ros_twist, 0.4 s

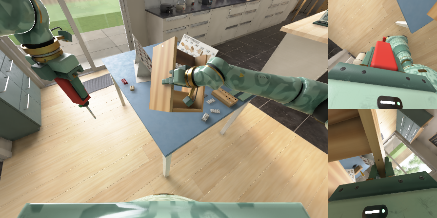R 527 -13 388, 53 65 -55, -41 76 51, 15. L 404 280 445, 0 0 -100, -28 -96 -1, 42. Base. Head 0 50. Camera 110 0 712, 64 0 -77, 0 -100 0

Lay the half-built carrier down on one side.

right_twist: {linear: {x: -0.028, y: -0.008, z: -0.051}, angular: {x: -0.59, y: -0.12, z: 0.36}}
right_gripper: {position: 0.000}
left_twist: {linear: {x: 0.000, y: 0.000, z: 0.000}, angular: {x: 0.00, y: 0.00, z: 0.00}}
left_gripper: {position: 0.032}
cmd_vel: {linear: {x: 0.000, y: 0.000}, angular: {z: 0.000}}
head: {pan: 0.00, tilt: 0.00}
